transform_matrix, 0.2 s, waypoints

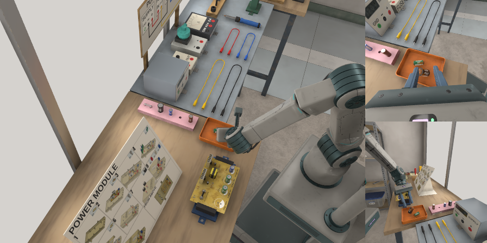R 409 162 82, 42 -50 -76, -76 -65 1, 36. Camera 115 844 1140, 35 -46 -82, -76 -65 5
matrix: 0.499 -0.760 0.416 0.409 -0.574 -0.650 -0.498 0.162 0.649 0.010 -0.761 0.082; gripper: 0.036

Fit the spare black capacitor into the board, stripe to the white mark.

matrix: 0.589 -0.649 0.482 0.431 -0.483 -0.761 -0.433 0.174 0.648 0.022 -0.761 0.119; gripper: 0.038
